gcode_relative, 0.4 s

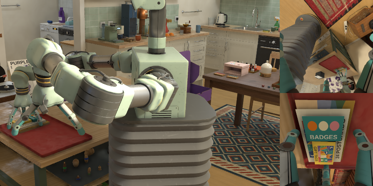R 612 -399 920, 0 0 -100, -24 97 0, 142, tips 0 -84 146, 73 42 146, -73 41 146. L 378 243 1169, 0 -21 -98, 86 49 -10, 142, tips 0 109 127, 95 -55 129, -95 -55 129. Base. Camera 216 1235 1587, -10 -95 -30, -99 10 3

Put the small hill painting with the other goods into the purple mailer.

T1 G91 G1 X-5.1 Y1.2 Z-0.6
